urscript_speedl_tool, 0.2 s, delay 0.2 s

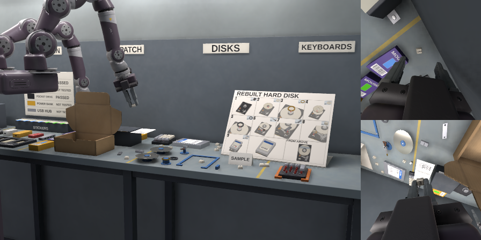R -207 185 1677, 30 94 16, -95 30 1, 17. L -490 329 2018, 11 99 9, 91 -13 39, 76. Base. Camera 1245, 0 15 99, 100 0 0

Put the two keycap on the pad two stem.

speedl(in_tool([0.000, 0.000, 0.000, 0.00, 0.00, 0.00]), a=5) # right
rq_move(222) # right
speedl(in_tool([-0.004, 0.001, 0.008, 0.11, -0.06, 1.52]), a=5) # left
rq_move(48) # left
set_base([0.000, 0.000, 0.00])
